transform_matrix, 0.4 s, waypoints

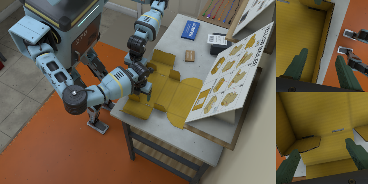R 480 -118 902, -3 0 -100, 100 6 -3, 85. L 398 -23 919, 1 -17 -98, -100 -6 0, 52. Base. Camera 825 -667 1951, -29 45 -84, 87 49 -4
right matrix: -0.058 0.998 -0.029 0.480 0.998 0.058 -0.001 -0.118 0.001 -0.029 -1.000 0.902; gripper: 0.085
left matrix: 0.060 -0.998 0.006 0.398 -0.983 -0.060 -0.173 -0.023 0.173 0.005 -0.985 0.919; gripper: 0.052
base: 0.000 0.000 0.000

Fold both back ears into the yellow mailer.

right matrix: -0.056 0.998 -0.015 0.478 0.998 0.056 -0.004 -0.119 -0.003 -0.015 -1.000 0.892; gripper: 0.086
left matrix: 0.060 -0.998 0.006 0.400 -0.983 -0.060 -0.173 -0.024 0.173 0.004 -0.985 0.871; gripper: 0.036
